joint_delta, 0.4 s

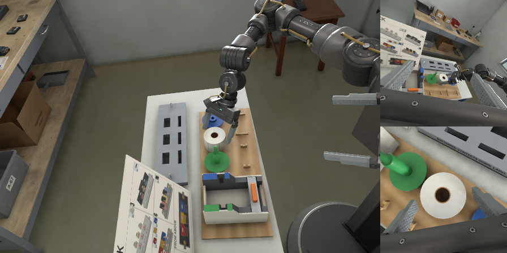R joints 73 90 -85 124 -51 -12 -82, 429 -471 915, 46 17 -87, 35 -94 -1, 104. L joints 167 3 -114 144 -22 -40 25, 348 -91 1288, 59 -75 -29, -68 -66 31, 110. Torso joints 731. Camera 704 133 1738, -19 -63 -75, -90 42 -13

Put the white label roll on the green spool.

R474480481476549484478500 L501500500500500500501500
